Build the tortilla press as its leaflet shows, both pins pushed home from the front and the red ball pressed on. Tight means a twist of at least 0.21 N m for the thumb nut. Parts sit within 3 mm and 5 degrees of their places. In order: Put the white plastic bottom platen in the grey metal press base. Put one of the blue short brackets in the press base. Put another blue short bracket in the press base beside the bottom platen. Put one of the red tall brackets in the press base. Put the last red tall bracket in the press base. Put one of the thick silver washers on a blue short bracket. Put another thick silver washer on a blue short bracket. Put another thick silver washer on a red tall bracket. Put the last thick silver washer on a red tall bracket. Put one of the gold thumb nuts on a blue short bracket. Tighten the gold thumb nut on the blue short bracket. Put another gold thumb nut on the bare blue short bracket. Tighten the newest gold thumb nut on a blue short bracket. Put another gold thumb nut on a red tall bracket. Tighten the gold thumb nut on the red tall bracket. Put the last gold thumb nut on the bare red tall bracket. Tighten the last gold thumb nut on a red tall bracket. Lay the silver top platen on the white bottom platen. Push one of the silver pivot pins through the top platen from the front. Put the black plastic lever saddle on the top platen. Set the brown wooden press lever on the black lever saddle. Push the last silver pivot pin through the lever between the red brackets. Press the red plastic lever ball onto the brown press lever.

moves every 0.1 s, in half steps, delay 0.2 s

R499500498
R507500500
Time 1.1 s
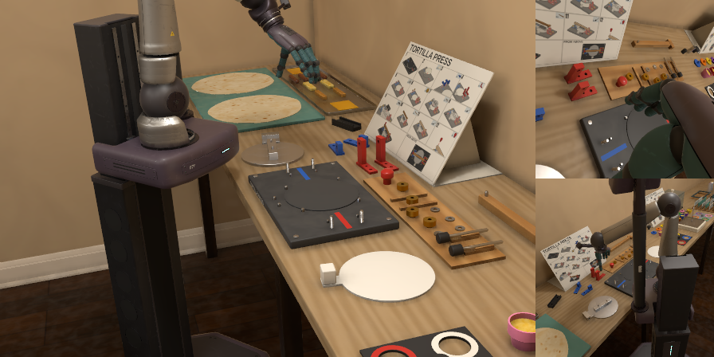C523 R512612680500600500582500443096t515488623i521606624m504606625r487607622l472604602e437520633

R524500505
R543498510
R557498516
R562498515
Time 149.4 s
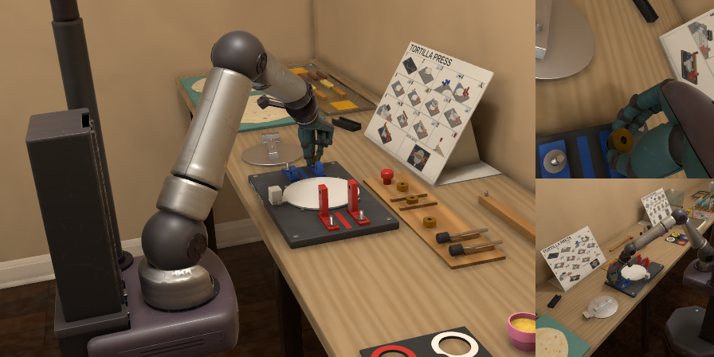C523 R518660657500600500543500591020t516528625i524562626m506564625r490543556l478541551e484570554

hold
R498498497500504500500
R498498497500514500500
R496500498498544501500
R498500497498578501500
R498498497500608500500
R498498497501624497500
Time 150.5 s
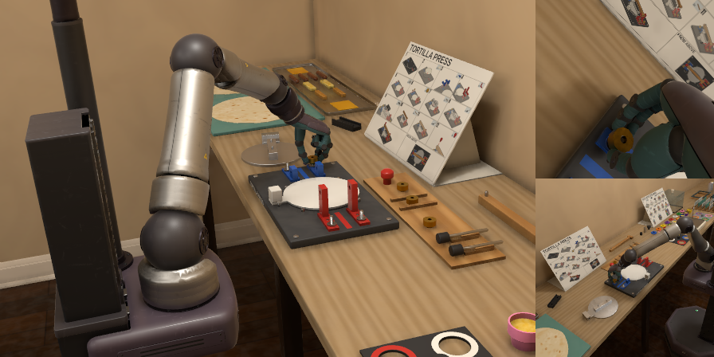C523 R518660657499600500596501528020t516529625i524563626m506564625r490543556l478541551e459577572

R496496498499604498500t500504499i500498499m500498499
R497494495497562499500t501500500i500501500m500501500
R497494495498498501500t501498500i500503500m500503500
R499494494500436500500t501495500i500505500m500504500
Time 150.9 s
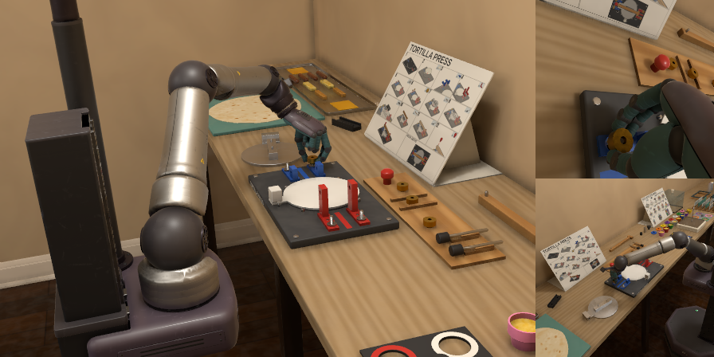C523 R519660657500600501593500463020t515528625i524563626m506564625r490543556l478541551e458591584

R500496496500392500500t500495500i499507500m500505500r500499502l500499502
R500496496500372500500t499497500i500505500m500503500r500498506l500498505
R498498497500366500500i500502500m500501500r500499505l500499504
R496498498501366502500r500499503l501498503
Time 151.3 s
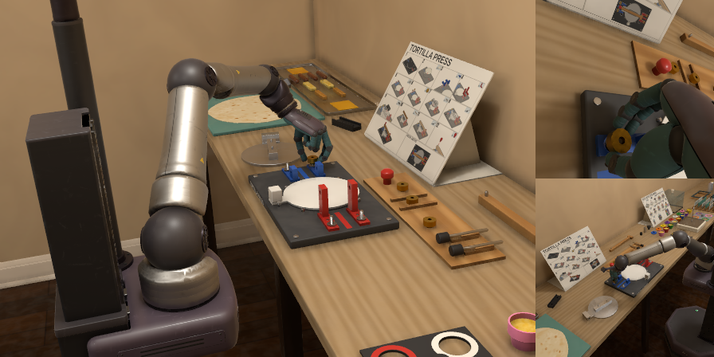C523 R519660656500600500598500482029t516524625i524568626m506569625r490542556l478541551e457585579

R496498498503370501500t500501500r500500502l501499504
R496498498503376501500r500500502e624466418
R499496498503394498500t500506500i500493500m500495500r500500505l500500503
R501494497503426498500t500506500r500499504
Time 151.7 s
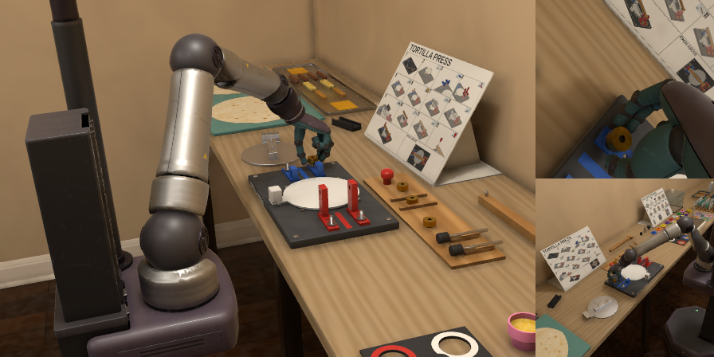C523 R518660656499600498582502557032t515523625i524570626m506570625r490541561l479539556e465571565

R500492500504458500500t500506500i500494500m500495500
R497496499503486501500t500503499i499497499m500499499
R499498498501516502500t500509497i499495498m500496498r500500498l501501499
R498500497500556500500t501515495i499493497m500494497r500500497l501501497
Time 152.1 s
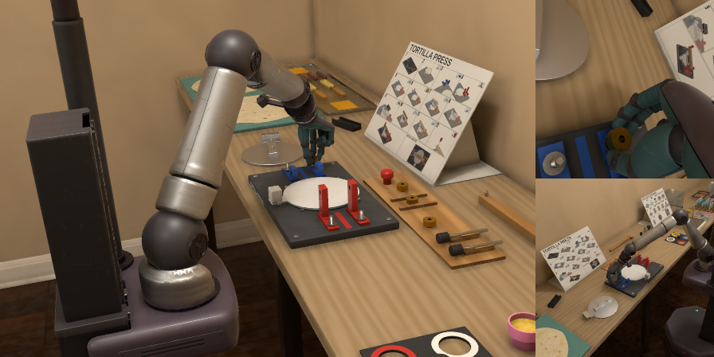C523 R519660656500600499545501589022t515528625i524565626m506566626r490540566l478539559e482570555

R498498497500592500500i499493498r500500497
R499496498499616498500t502518494i498491497m500492497r500500497l501500497
R499494498501626497500t503522493i498488497m499489496r500500497
R501494497500630496500t503524491i498487496m499488495r500500497l500500498
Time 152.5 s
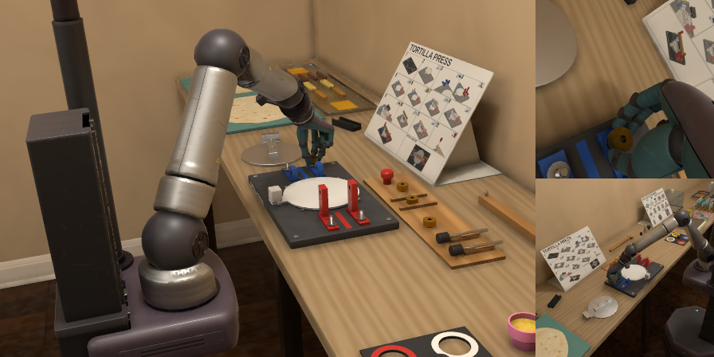C523 R518660656499600499565501576020t515530624i524564625m506566625r490540564l479540557e473569560

R501494497500632496500t504526490i498487495m499488495r500500497l500500498
R501496497499634498500t503524491i498488496l500500498
R501496497499624498500t502517494i498492497m500493497
R500496496499588498500t501505499i499498500m500498500r500500501l500500501
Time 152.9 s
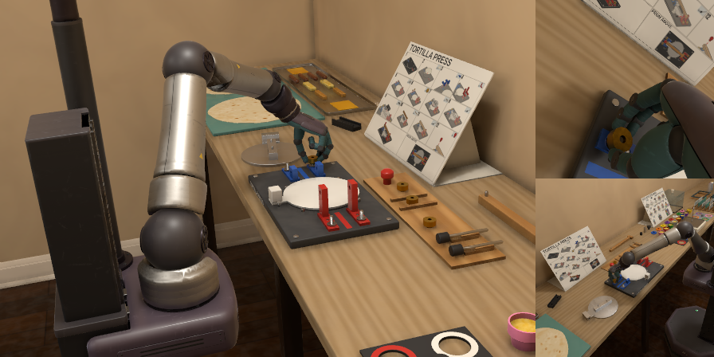C523 R518660656499600500599501510018t515530624i524563625m506565625r490540560l479540554e457579574

R500496496499540498500t500499500i500502500m500501500
R500494496500472500500t500497500i500504500m500503500
R500496496499418503500t500496500i500504500m500504500
R500496496499382503500m500503500
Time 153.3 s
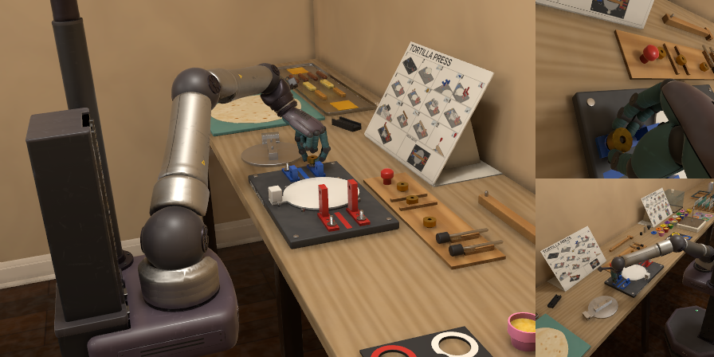C523 R518660657500600500589500455021t514529624i524564625m506566625r491540560l479540554e458593585

R498500497500368500500m500501500
R498500497502366499500i500502500r500500501l500500501
R495500499503366501500r500500502l500500502
R496500498501372502500t500499500m500501500l501499502
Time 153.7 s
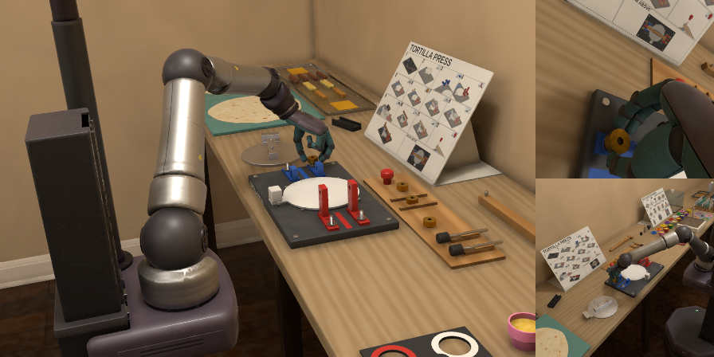C523 R519660656499600499600501509028t515525624i524568625m506569625r491540560l479540554e457579574

R497498499503380501500t500504500i499496500m501497500r499501505l500499504
R499494498504406500500t500505500i499495500m501496500
R499492498504438500500i500495500
R497492499t500504500i500500499m500496500r500500501
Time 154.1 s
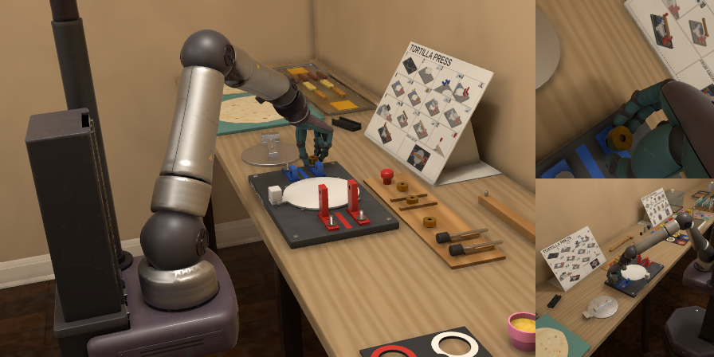C523 R518661656499600498566502575029t515525624i524569625m506569625r490540563l479539557e472570561

R497496499502496499500t501510497i499494498m499496498r500500499
R497498499500532500500t503523492i498487496m499490496r500500497l501501498e463498519
R496498498500568500500t503527490i498486496m499488495l501501497
R497498499500598500500t503523492i498488497m500490496r500500497
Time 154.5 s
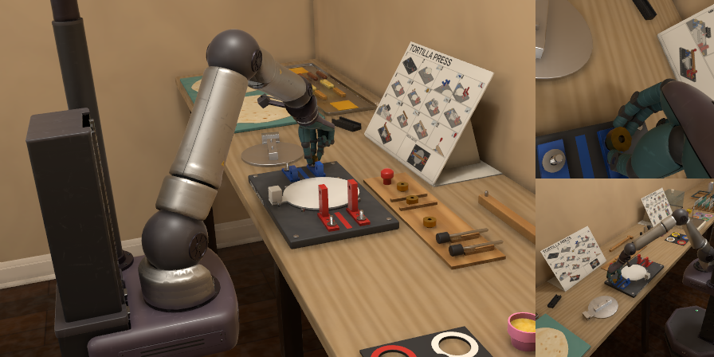C523 R519660656500600499546501589021t515529624i524566625m506565625r490540566l478539559e480569556

R499496498501618497500t504524491i498487496m500489495r500500497l501501498
R500496500501628497500t504526490i498486496m500488495l501501498
R501496497501632497500i498486495r500500497l500500498
R501496497501634497500t504525490i497487496l500500498
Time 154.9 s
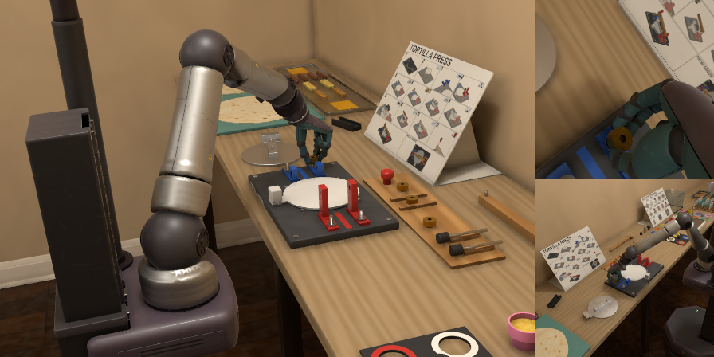C523 R518660656499600499581502559018t514531624i524565625m506564624r490540562l479540556e466571564

R501496497499634498500t505523491i497489496m500490496r500501497l500500498
R499496498498614497500t505521492i498490497m500492497r500501497l500501498
R498496497497572499500t505520493l500501498
Rr500501498
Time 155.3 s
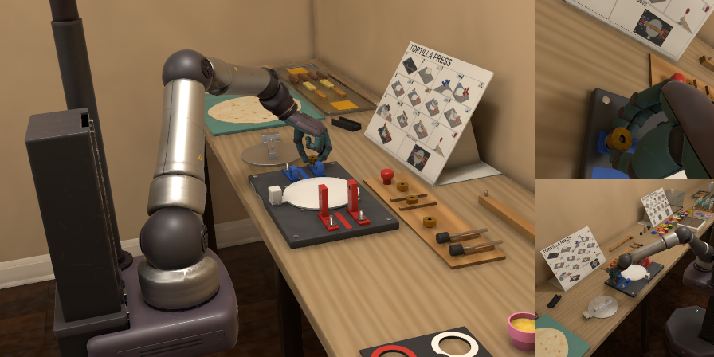C523 R518660656499600501599501484018t513530624i524564625m506564624r490541559l479540554e456584579

R500496496t505519494i498490497l500501499
Rt504519494m500492497r500501499
Rr500501499
Rt503519494i498491497m500493497
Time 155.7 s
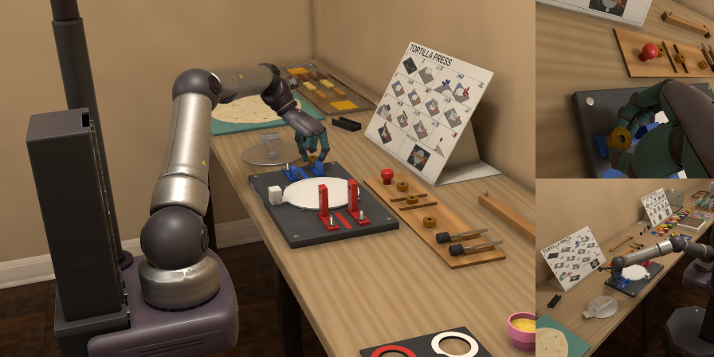C523 R518660656500600500589500455019t515530624i525564625m506564625r490542557l478541552e458593585

hold
R501494495
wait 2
R501494495500506500500t503516495i498492498m500494498
R501494495500504500500t501506498i499497499m500498499
R502494496502468499500t500499500i500501500m500501500
R502494496502424499500t500497500i500503500m500503500
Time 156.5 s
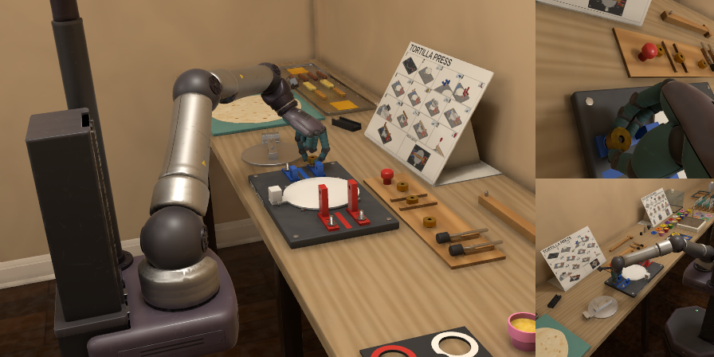C523 R518660656499600500589500454019t515530624i524564625m506564625r490543556l478542551e459593585

R500494496502388499500t500497500i500505500m500505500
R497498495500374500500
R497500495500370500500i500502500m500502500
R496500498500370500500
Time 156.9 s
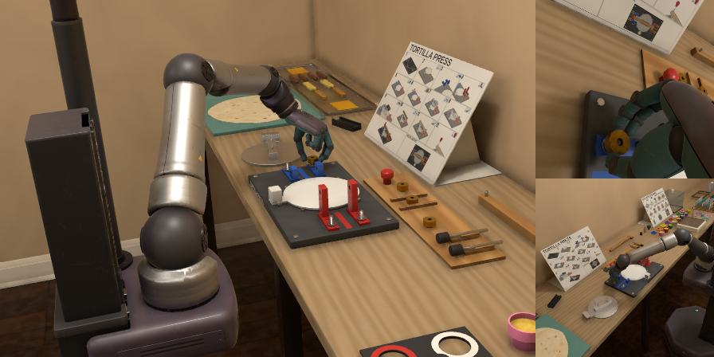C523 R519660656499600500600501495028t515524624i524568625m506567625r490543556l478542551e456584579

R496500498503374501500r500499501l500499501
R497498499503380501500t500504500i499498500m500498500r500498510l501497508
R497496499503406501500t500505500i499496500m500496500r500498510
R497494499504438500500
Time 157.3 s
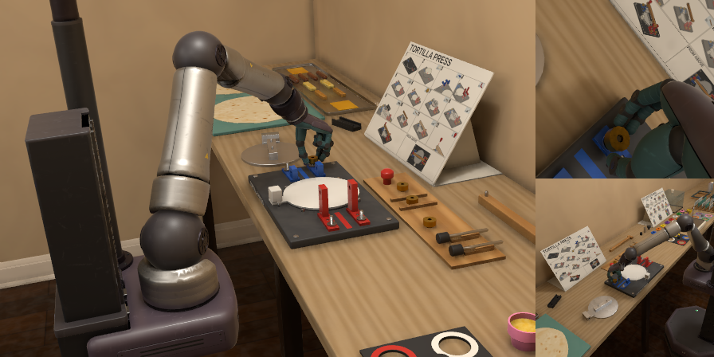C523 R519660656499600498576502565029t515525624i524569625m506568625r490542557l478541552e465571564

Rt500504500i500496500m500496500l500500502
R496496498503496501500t501510497i500496499m500497499
R496500498500532500500t503524491i499488496m500491496r500500497l500501498
R497500499498570501500t504534485i498482494m499486493l501500497
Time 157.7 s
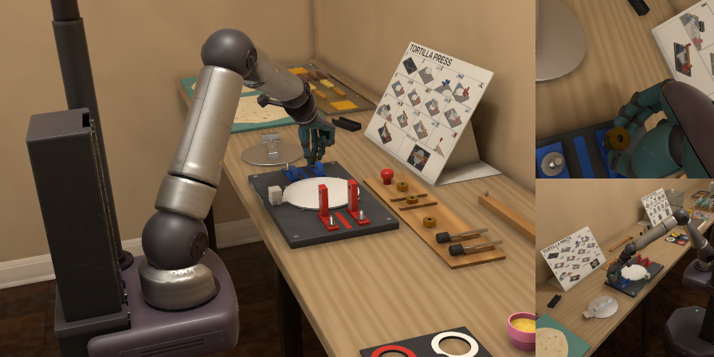C523 R519660656500600500549500587022t515529624i524567626m506564625r490540566l479539559e479569556

R497498499500602500500t504531487r500500497l501501497
R498496501499622498500i497482494r500500497l501501498e391542579
R500496500501630497500t508528488i497484495m500488495r500500497l500500498
R502496499500634496500t508526490i497486496m501489496r500500497l500500498
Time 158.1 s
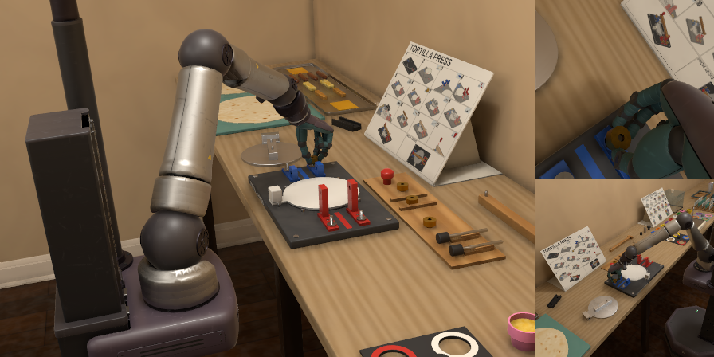C523 R519660656498600499579502561016t511532623i525565625m505562624r490540563l479540556e468570562

R502496499500634496500t508524491i497488496m501491497r500500497l500500498
R502496499498634497500t508522492i497489496m501493497l500501498
R502496499499612498500t504512497i499495499m500496499r500500499l500500499
R501496497499574498500t500501500i501500500m499500500r500500501l500500501
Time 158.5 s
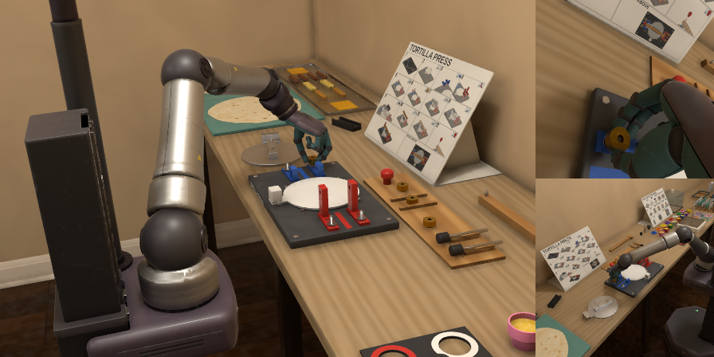C523 R518660656499600500599501488017t512531624i524564625m506562624r490540559l479540554e456581576

R502496496500514500500t500498500i501502500m499502500
R502498496500452500500t501497500i500504500m499504500
R502496496500406500500t503495500i500506500m500506500r500500502l500500502
R498498497500380500500t504496500i499503500
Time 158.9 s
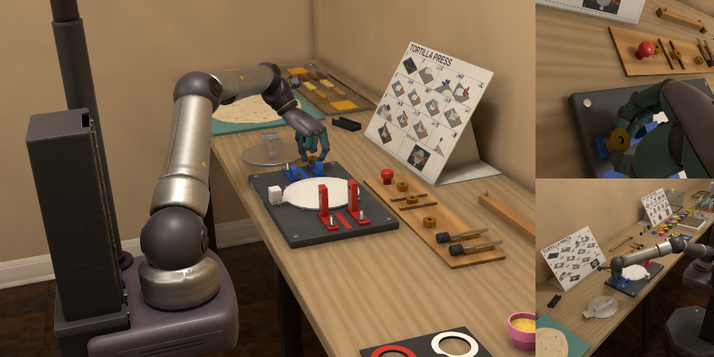C523 R519660656500600500589500454021t510528624i525565625m505563624r490540560l478540554e459595586

R498498497500370500500t504497500m501503500r500500502
R498498497501368502500m501501501r500500502l500500502
R498498497503370501500t501500500
R498498497503376501500t500501500r500500502
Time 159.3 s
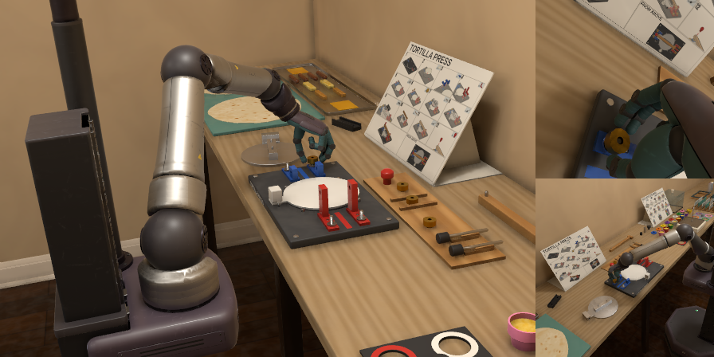C523 R519660656499600499598501520031t514523624i524569625m506569624r491540562l478540556e456579574

R499498498502388499500t500505500i500496500m500495500r500500503l501499503
R499494498503416498500
R500494500504448500500t500504500i500496500m500495500
R499494498503480501500t500504500i500496500m500497500
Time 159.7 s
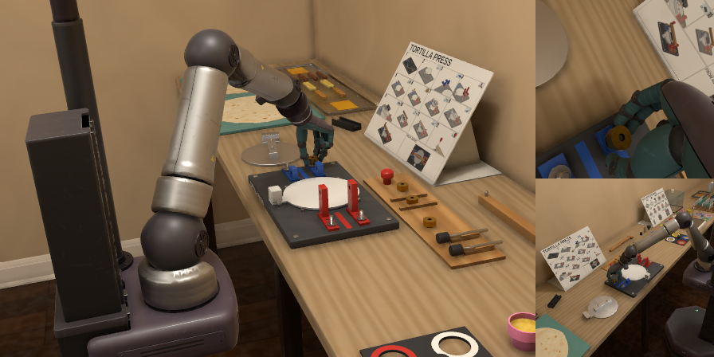C523 R519660656500600498561501580027t515525624i524568625m506567625r491540565l479539559e471570560

R499498498501508502500i500501500
R498500497498546501500t500507498i499497499m500496498l500500499
R498500497500582500500t502521493i498490497m500489495r499500497l500500498
R497498499500610500500t503528489i498485495m499486493l500500497
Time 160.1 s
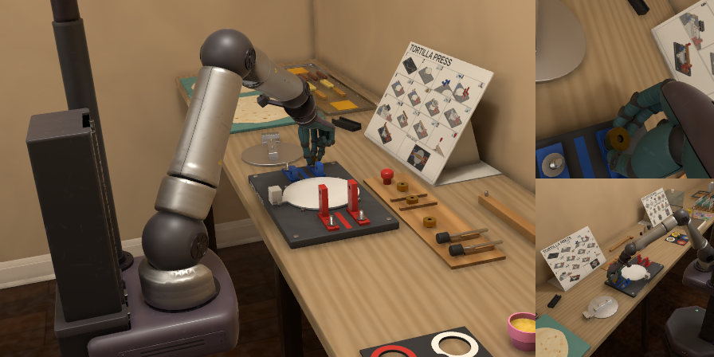C523 R519660656500600500552501586022t515528624i524566625m506564626r491540566l479539560e479569556

R499496498501624497500t504528489i498484495m499485494r500500497
R500496500501630497500t504527489i498485495m499486494r500500497l501501497e421566587
R500494500500634496500t504526490i498486496m500488495
R502496499498634497500t504524491i498488496m500489495r500500497l501501498
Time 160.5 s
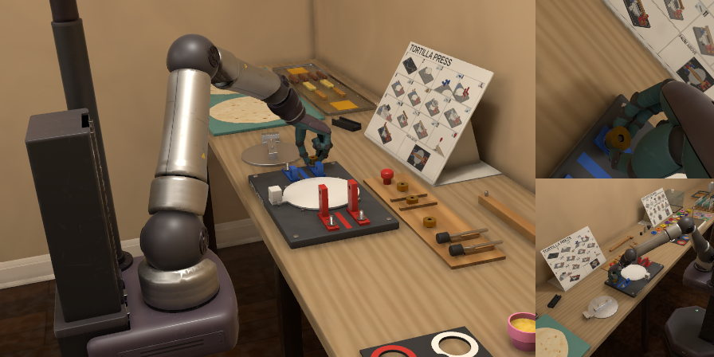C523 R519660656498600500592502540017t514531624i524564625m506562625r490540563l479539557e461572567

R502496499499632498500t504522492i499490497m500491496r500501497l500500498
R501496497499598498500t504519494i499492498m500492497l500500498
R501496497499556498500t504517494i499493498m500493497r500501497l500500498
Rt505515495i499494498m500494497l500501498
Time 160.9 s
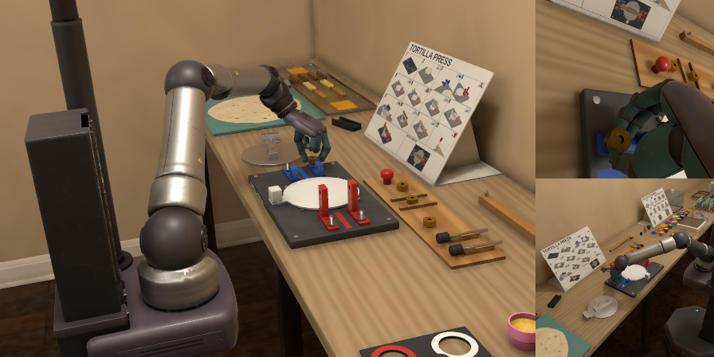C523 R518660656499600500593501464018t513530624i524564625m506562625r490541559l479540554e456588582

Rt504514496i499494498r500501498
Rt504514496l500501499
Rt503513496m500495498
R502496496500506500500t501506498i500498499m500498499
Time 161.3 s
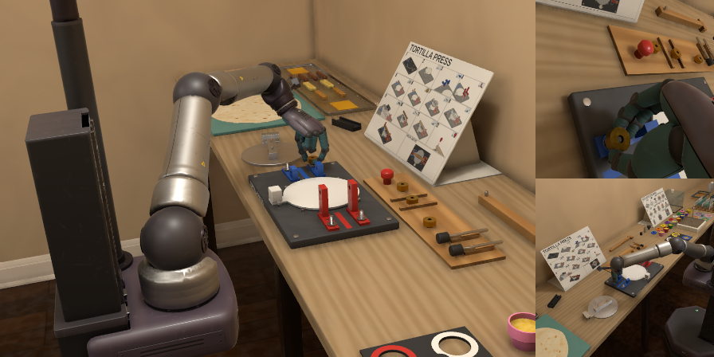C523 R518660656500600499587500450019t514529624i524564625m506562625r490542556l478541552e458596587

R502496496500508500500t500499500i500501500m500501500
R503496498500476500500t500497500i500503500m500503500r500499501
R503496498502432499500t500496500i500505500m500505500
R500496496503392501500i500503500m500504500
R497496495500374500500t501499500
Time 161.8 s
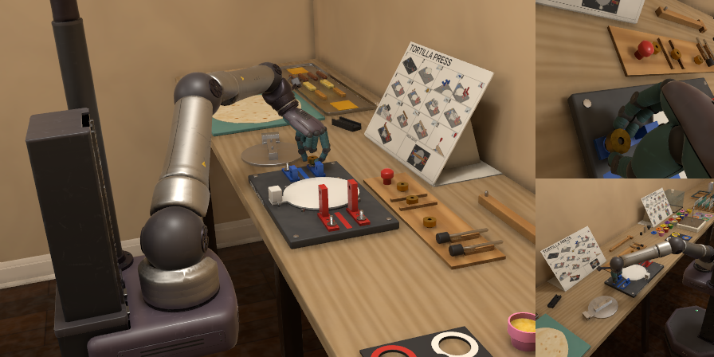C523 R519660656500600499589500455025t513526624i524566625m506564625r490541557l478542551e459596587

R495498496500368500500
R496500498500368500500
R496500498503370501500m500502500r500500502l500499502
R498498497503376501500t501500500i500501500r500500504l500498504
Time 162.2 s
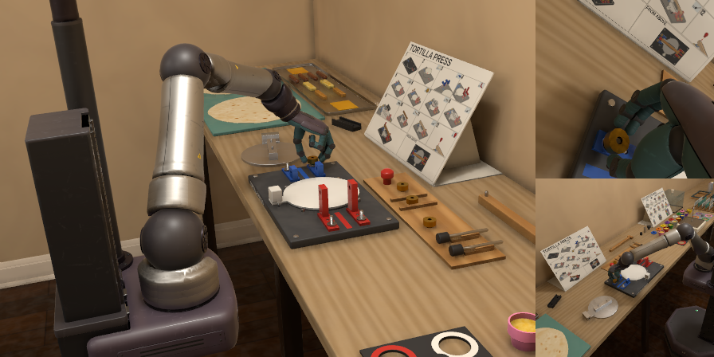C523 R519660656499600499597501525029t514524624i524569625m506568625r490541557l478542551e456578574

R499496498503394501500t501504500i500497500m500496500r500500509l501498508
R500494500503426501500m500496500
R500494500503460501500m500496500
R499496498503486501500t500503500i500496500m500497500l500500501
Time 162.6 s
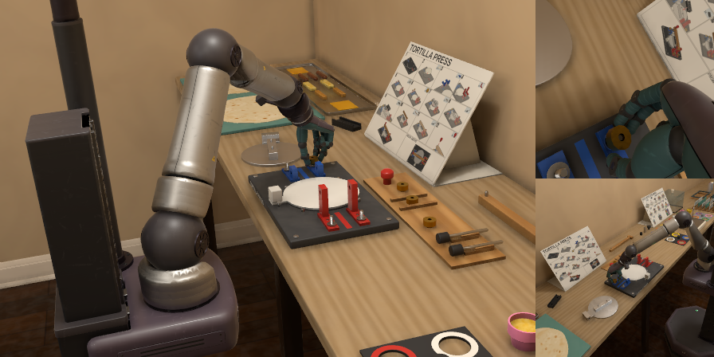C523 R519660656500600498558501581027t515526624i524568625m506567625r491540564l479539558e472569560

R498498497502516499500
R498500497500554500500t500499500i500501500m501500500
R498500497500588500500t501512497i499495498m500494497r500500498l500500499
R499498498500612500500t503526491i498488496m499487494r500500497l500500497
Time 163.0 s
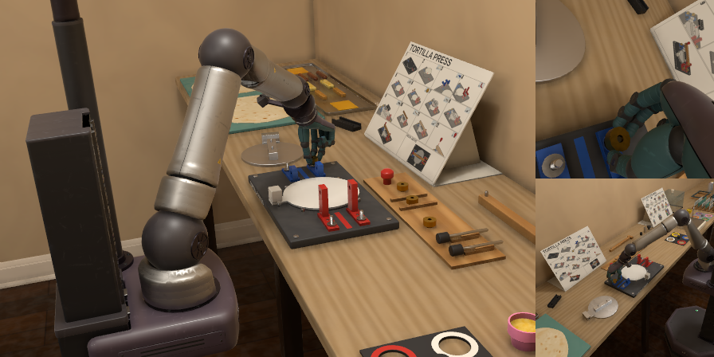C523 R519660656500600500553500585022t515528624i524565625m506564625r490541566l479539560e478569557

R499496498499626498500t505536484i497481493m499481491l501500497e400552583
R501494497501632497500r499500497
R502494499500634496500i497482494r499500497l501501497
R500494500500634496500t505533486i497483495m499485494
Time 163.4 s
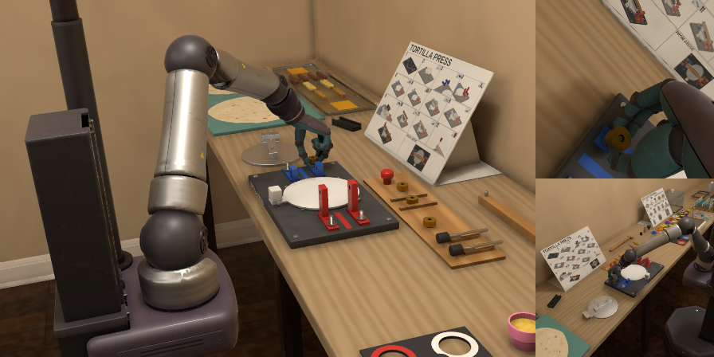C523 R519660656498600499593502536018t515530623i524564625m506562624r491541564l479539557e460573568

R500494500499626498500t503524492i498488497m499489496l500500499
R499496498499594498500t502509498i500497499m499496499r500500501l500499501
R501496497499548498500t501499499i500502499m500501499
R501496497500482500500t502498499i500504499m500503499
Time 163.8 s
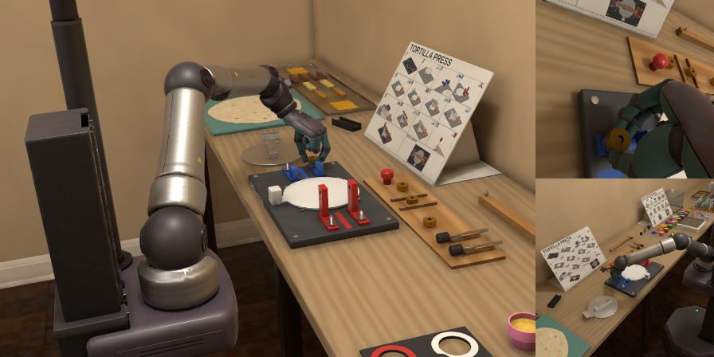C523 R518660656500600500592500461018t513529624i524563625m507562625r490540561l479540555e455589583

R503496498500426500500t502497500i500505500m501504499l501500501
R501496497501388502500i500502500
R500496496500374500500
R498498497500368500500
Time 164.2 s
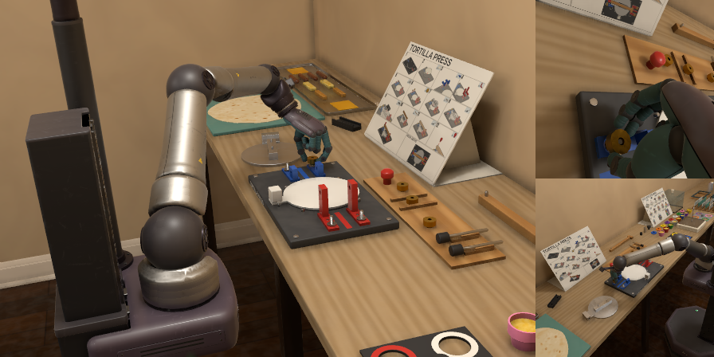C523 R519660656500600500598500482028t515525624i524568625m507566624r490540562l479539556e455586580

R496500498500368500500
R496500498501372502500
R498498497503378501500i500502501m499501501r500500504l500500503
R499494498504402500500t500504500i500498501m499497501
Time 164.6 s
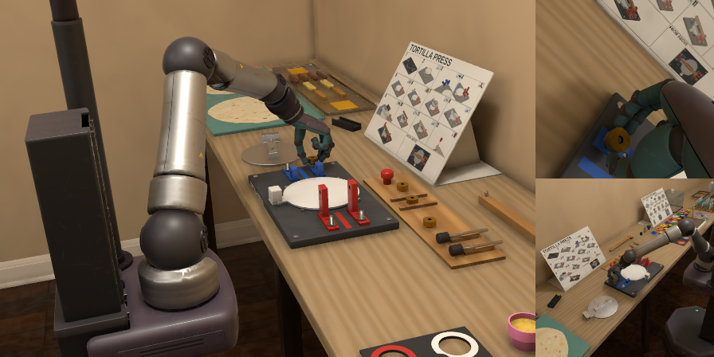C523 R519660656499600498588501547027t515525624i524567624m507567624r490540562l479539557e459574569

R501492497504432500500i500502501
Rt500504500m500496500
R499496498503490501500t500504500m499500500
R497500499500524500500t500506499i499494499m500496499r500500499
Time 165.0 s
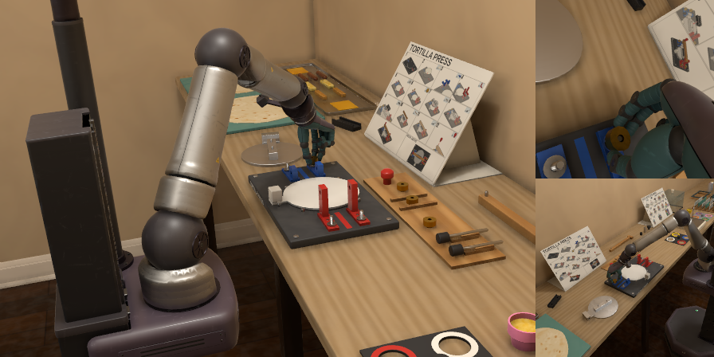C523 R519660656500600499551501586024t515528624i524568626m506565625r490540566l479539559e476569558

R499500498500562500500t502517495i499488497m500491496r500500497l500500498
R497500499500594500500t503526490i498485496m500486494l501500497
R499498498499616498500t504529488i498486495m499485493r500500497
R499496498499626498500t505531487i498485495m499485493r500500497l501501497e402558583
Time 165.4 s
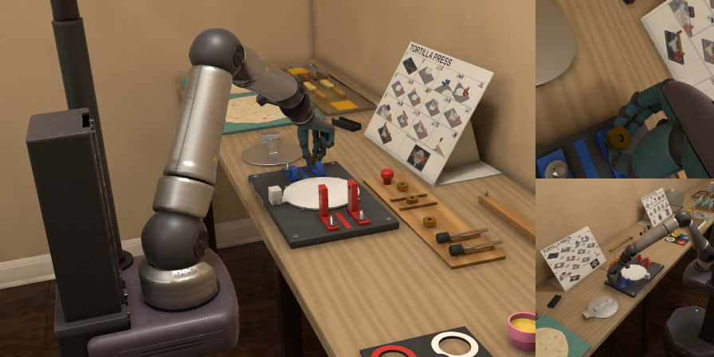C523 R519660656499600499565501576020t514530624i524566625m507564625r490540564l479539558e473569559

R500496500501632497500t505531487i498484495m499484493r500500497
R500496500500634496500t505530487m499486494r500500497l500500498
R501496502500634496500t506528489i498486496m500488495r500500497l500500498
R500496500499622498500t507524491i498489497m500491497l500500498
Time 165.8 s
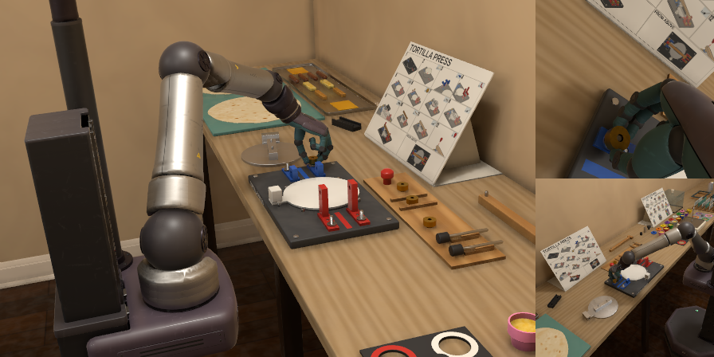C523 R519660656498600500599502513017t513531624i524564625m506561624r490540561l479540555e456577572

R502496499499582498500t508521493i498491497m500493497r500501497l500501498
Rt508517495i498492498m500494498l500501498
Rt508514496i498494498m500496498
Rt507512497i498495499m501497499r500501499l500501499
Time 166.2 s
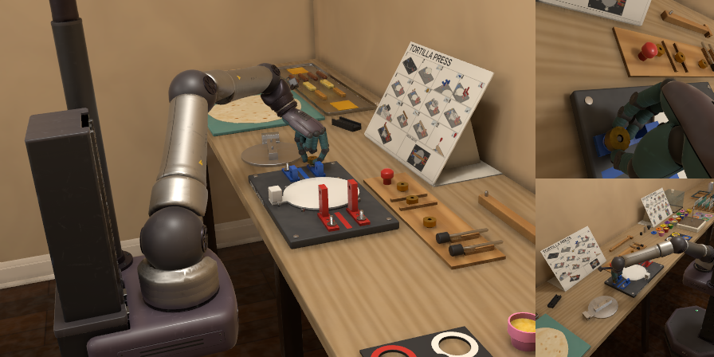C523 R518660656500600500588500452017t512531624i524565625m505561625r490541558l479540552e456594586

Rt506511497m500498499
R499498498500500500500r499501499
Rr499501499
Rt505512497
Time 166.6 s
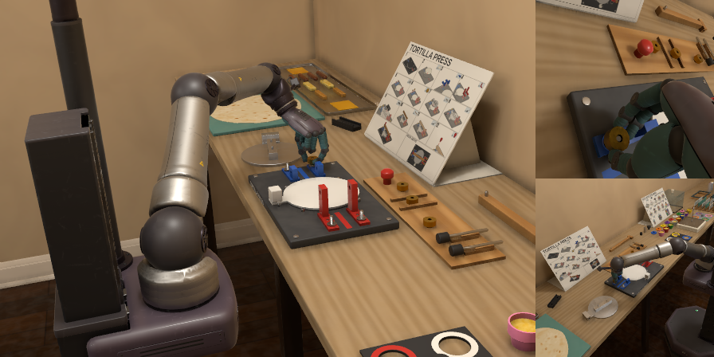C523 R518660656500600499587500450019t514530624i523566625m505562625r490542556l478541551e457596587

hold
R499498498
hold
hold
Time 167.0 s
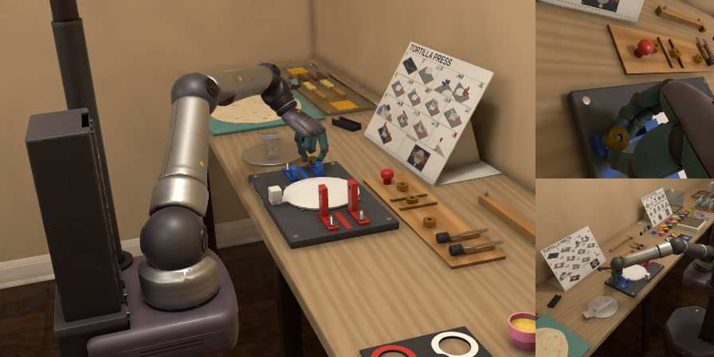C523 R518660656499600499587500451019t515530624i523566626m505562625r490542556l478542551e457596587

hold
R503498498500506500500t502509497
R506496499502504499500t501504499i500497499m500499500
R507496500502470499500t500499500i500501500m500501500
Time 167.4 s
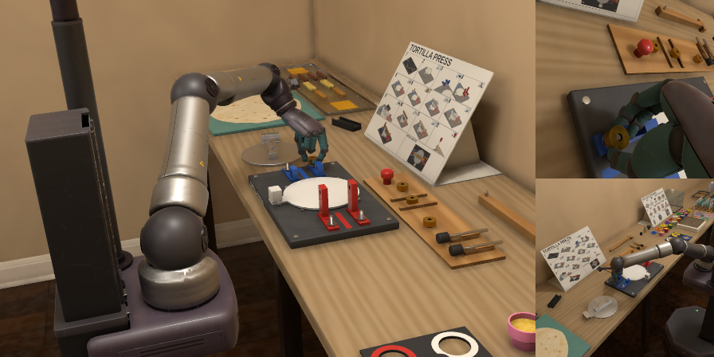C523 R518660656500600499587500451019t516530624i523566626m505562625r490542556l478542551e457596587

R506496499502426499500t501498500i500503500m500503500
R503496498501388502500t502497500i500506500m500505500
R500498496501374502500i500504500
R498498497500368500500t500499500
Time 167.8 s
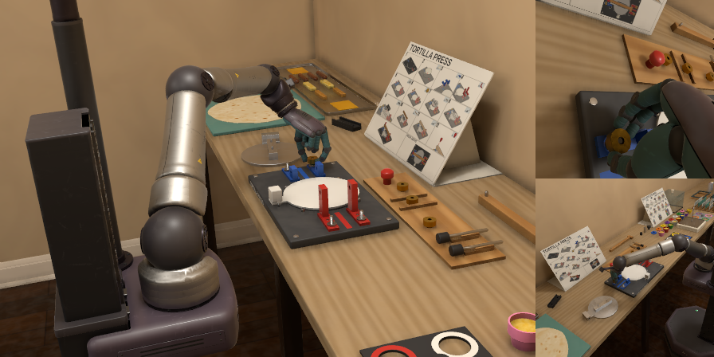C523 R519660656500600500596500472025t515526624i523568625m505564625r490542556l478542551e455591584

R498498497502368499500
R498498497503372501500
R498498497503378501500t499501500i500499500m501500500r500499504l501498504
R499496498504400500500t499505500i500495500m501496500r501498510l501497509
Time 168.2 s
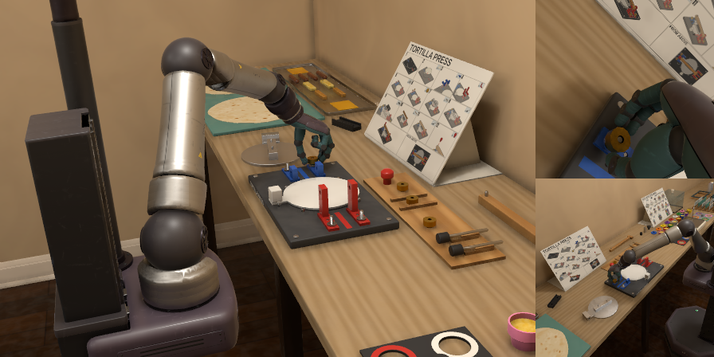C523 R519660656499600498588501547029t516525624i523571625m505567625r490542556l478542551e458575570

R499494498504432500500l501498508
R499492498503466501500t500505500i500495500m500496500r500499506
R499494498500492500500t500501500i500499500m500499500
R499498498500526500500t501515496i499492498m500493497r500500499l500500499
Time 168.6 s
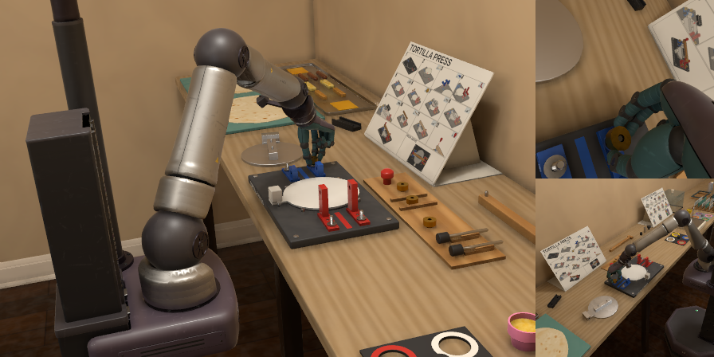C523 R519660656500600499551501586023t515528624i523567626m506565625r490540565l479539559e476569558

R499500498500562500500t503528489i498486495m499486494r500500497l500500497
R499500498500594500500t504530488i498485495m499485493l501500497
R499496498500614500500t504527489m499486494r500500497
R499496498501626497500t504525490i499487496m500488495r500500497l501501497
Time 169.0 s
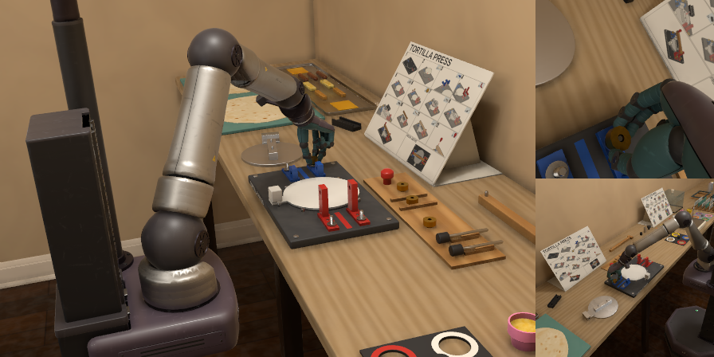C523 R519661656499600499565501576018t514531624i523565625m506563625r490540564l479539558e473569560

R500496500500632496500t503524491
R502496499500634496500t503523492i499489497m500490496r500500497l500500498
R502496499499634498500t503521493i498490497m500491497r500500497l500500498
R501496497499622498500t502514496i499494498m500494498r500500499
